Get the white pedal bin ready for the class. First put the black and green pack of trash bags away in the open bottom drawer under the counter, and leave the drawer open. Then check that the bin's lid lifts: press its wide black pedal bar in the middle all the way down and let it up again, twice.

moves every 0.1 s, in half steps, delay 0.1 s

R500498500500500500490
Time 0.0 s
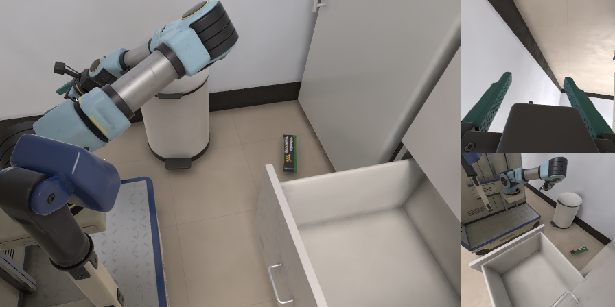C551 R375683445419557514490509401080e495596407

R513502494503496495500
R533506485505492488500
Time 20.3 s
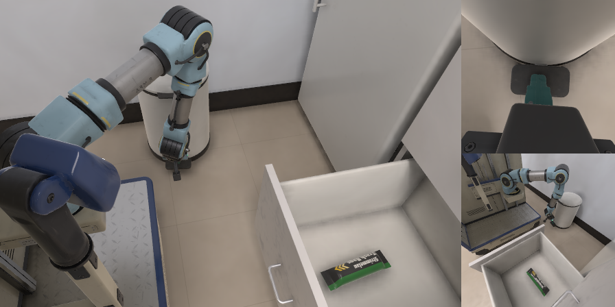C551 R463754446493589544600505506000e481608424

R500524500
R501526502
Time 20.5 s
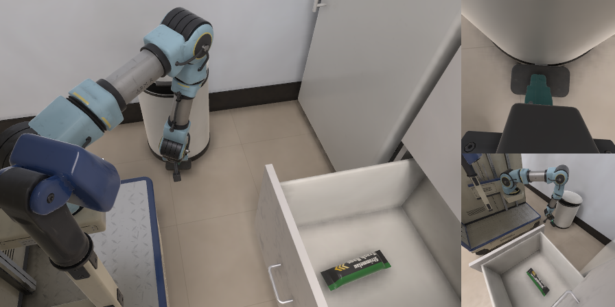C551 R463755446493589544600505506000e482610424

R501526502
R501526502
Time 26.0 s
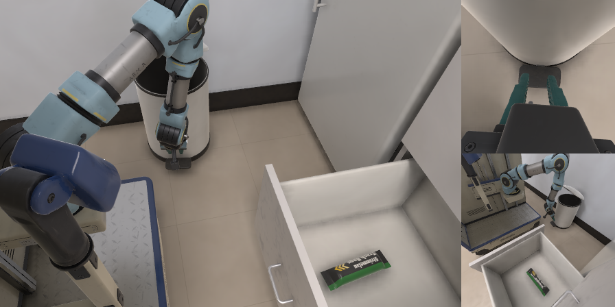C551 R463734443493590544600504507032e480590419

R501424481500500500540
R502444485501500502535
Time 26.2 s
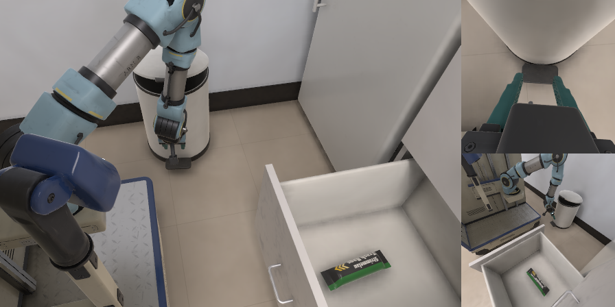C551 R463726441493590544600504507050e478581415

R501460489
R500480494
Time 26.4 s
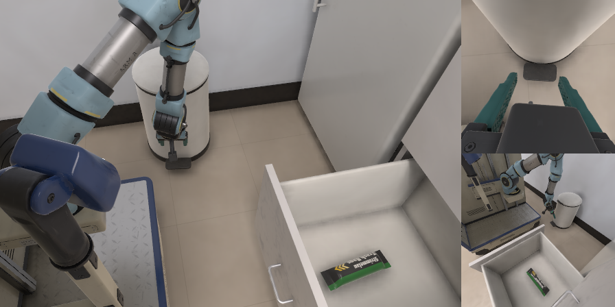C551 R463720440493589544600505506068e478574411

hold
hold
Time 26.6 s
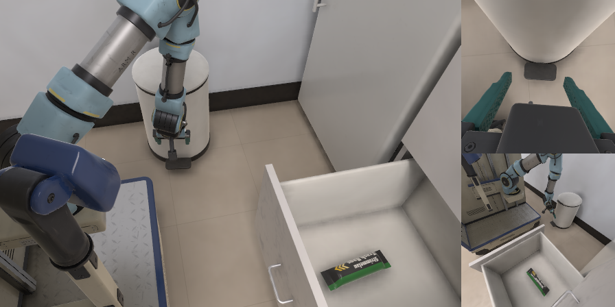C551 R463719439493589544600505506080e478572409

hold
hold
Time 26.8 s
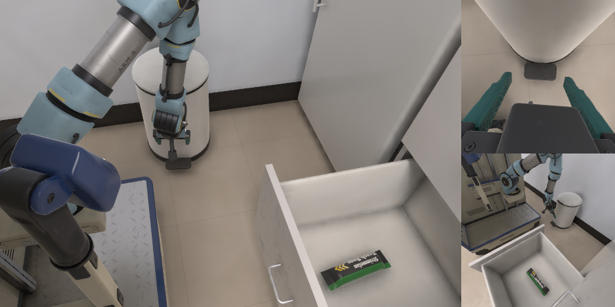C551 R463719439493589544600505507080e478572409

hold
hold
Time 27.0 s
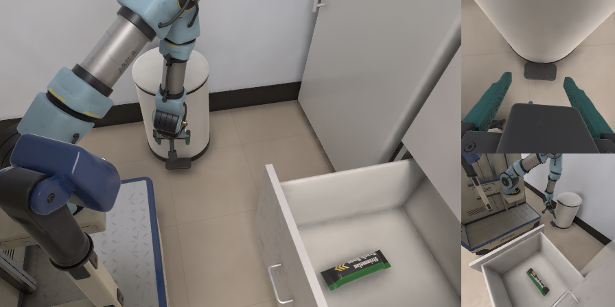C551 R463719439493589544600505507080e478572409

hold
hold
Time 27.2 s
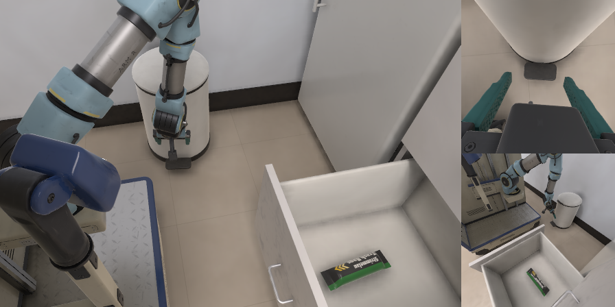C551 R463719439493589544600505507080e478572409

hold
hold
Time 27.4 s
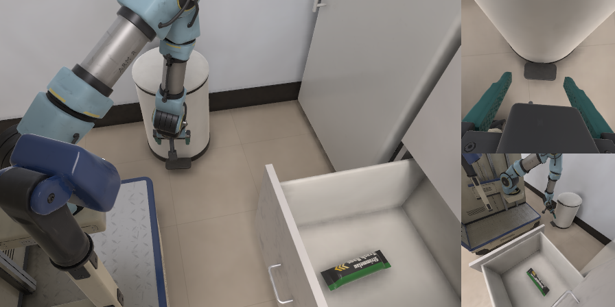C551 R463719439493589544600505507080e478572409

done
